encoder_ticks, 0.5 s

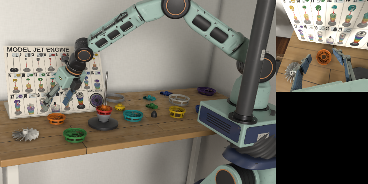R joints -68 54 -11 75 -19 28 54, 454 585 837, 46 21 -87, 41 -91 0, 88. Torso joints 313. Base. Camera -768 911 1300, 83 -47 -30, -46 -88 10
1280,2667,1918,2903,1829,2371,2659,88,313,0,0,2048

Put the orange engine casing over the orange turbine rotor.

1267,2694,1904,2915,1827,2334,2681,88,313,0,0,2048
